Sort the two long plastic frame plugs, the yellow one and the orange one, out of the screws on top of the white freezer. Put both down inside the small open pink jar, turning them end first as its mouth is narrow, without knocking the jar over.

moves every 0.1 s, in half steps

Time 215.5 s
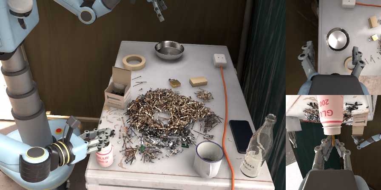C539 R473654397565528571426500567005e366630392 L526636572549587496492500400104e435636580

hold
hold
hold
hold
hold
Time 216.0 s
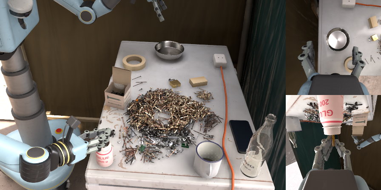C539 R473654397565528571426500567005e366630392 L526636572549587496492500400104e435636580

hold
hold
hold
hold
hold
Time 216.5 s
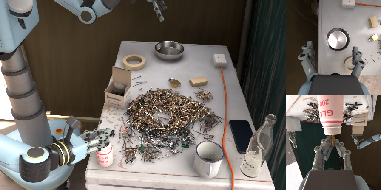C539 R473654397565528571426500567005e366630392 L526636572549587496492500400104e435636580

hold
R496500498
R494502495
hold
hold
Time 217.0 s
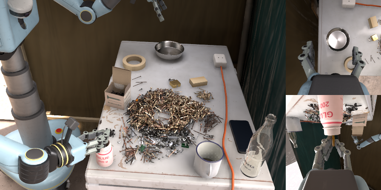C539 R473655396565528571426500567005e365630392 L526636572549587496492500400104e435636580

R500500500
hold
hold
R500498500500500500517
hold
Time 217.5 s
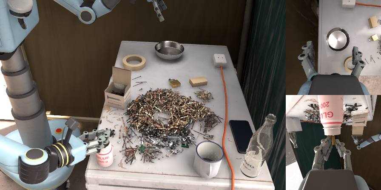C539 R473655396565528571426500567013e366630392 L526636572549587496492500400104e435636580

hold
hold
hold
hold
R496492500500500500540
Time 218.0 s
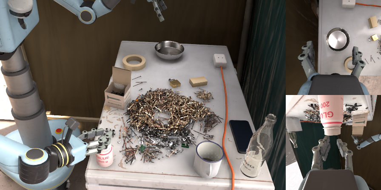C539 R473655396565528571426500567023e366630392 L526636572549587496492500400104e435636580

R494484495500500502540
R491470491493500505540
R489460487485500512540
R487452487480500518540
R487450487476500522540
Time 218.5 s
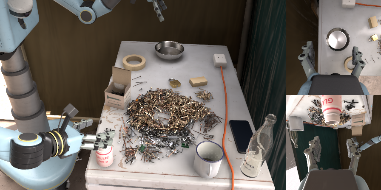C539 R471647393562539568426500568077e362620386 L526636572550587496492500400104e435636580

R489448487475500524527
R489448489475498524500
R489450489475498524500
R489452489473498523500
R491456491473498523500
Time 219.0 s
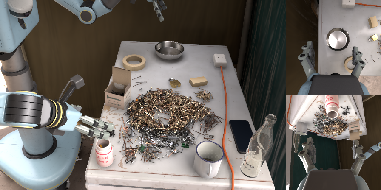C539 R468633390549569554426500567104e364608382 L526636572550587496492500400104e435636580

R492464495475500524500
R496474498480500520500
R498482500482498516500
hold
R500498502
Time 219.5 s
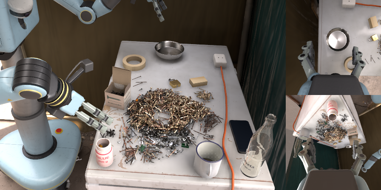C539 R467628389539582542426500567104e374612385 L526636572549587496492500400104e435636580

R498500502500500500500
hold
hold
hold
hold
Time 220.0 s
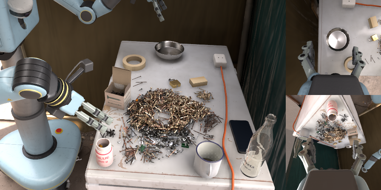C539 R467628389539582542426500567104e374612385 L526636572549587496492500400104e435636580

hold
hold
hold
hold
hold
hold
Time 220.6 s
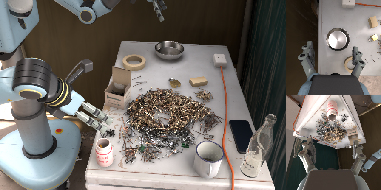C539 R467628389539582542426500567104e374612385 L526636572549587496492500400104e435636580

hold
hold
hold
hold
hold
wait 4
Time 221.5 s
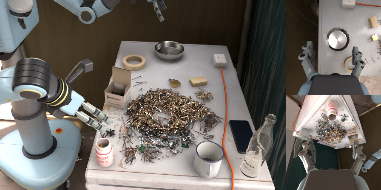C539 R467628389539582542426500567104e374612385 L526636572549587496492500400104e435636580

hold
hold
hold
hold
hold
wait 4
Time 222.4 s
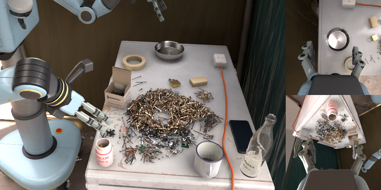C539 R467628389539582542426500567104e374612385 L526636572549587496492500400104e435636580

hold
hold
hold
hold
hold
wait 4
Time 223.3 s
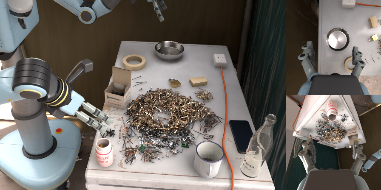C539 R467628389539582542426500567104e374612385 L526636572549587496492500400104e435636580

hold
hold
hold
hold
hold
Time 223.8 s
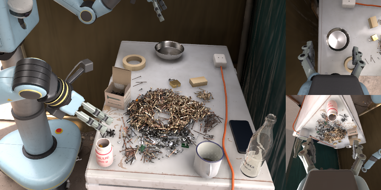C539 R467628389539582542426500567104e374612385 L526636572549587496492500400104e435636580

hold
hold
hold
hold
hold
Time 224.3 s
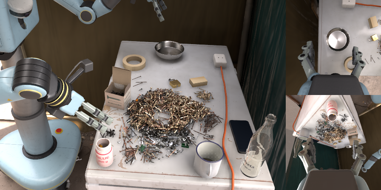C539 R467628389539582542426500567104e374612385 L526636572549587496492500400104e435636580

hold
hold
hold
hold
hold
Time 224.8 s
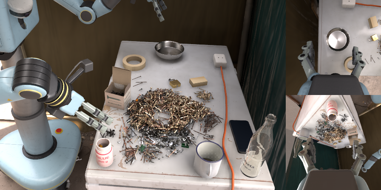C539 R467628389539582542426500567104e374612385 L526636572549587496492500400104e435636580

hold
hold
hold
hold
hold
hold
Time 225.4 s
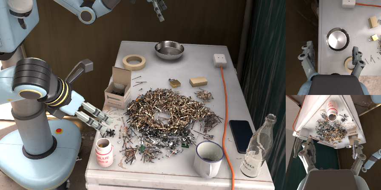C539 R467628389539582542426500567104e374612385 L526636572549587496492500400104e435636580

hold
hold
hold
hold
hold
hold
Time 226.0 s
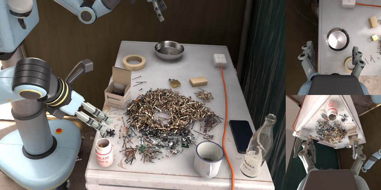C539 R467628389539582542426500567104e374612385 L526636572549587496492500400104e435636580

hold
